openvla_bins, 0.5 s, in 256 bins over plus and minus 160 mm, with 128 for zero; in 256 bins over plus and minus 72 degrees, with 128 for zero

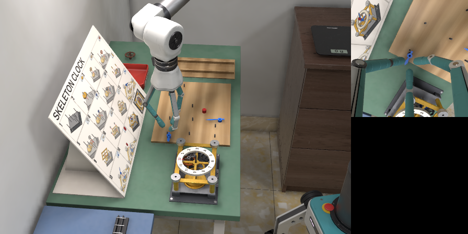R -19 22 1344, 2 76 64, 99 6 -11, 19, tips 0 -17 198, 13 8 197, -13 8 197. Base. Camera 946, -2 -76 -65

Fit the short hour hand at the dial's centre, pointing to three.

128 135 135 129 127 128 41 128 124 129 133 131 130 122 131 130 128 128 128
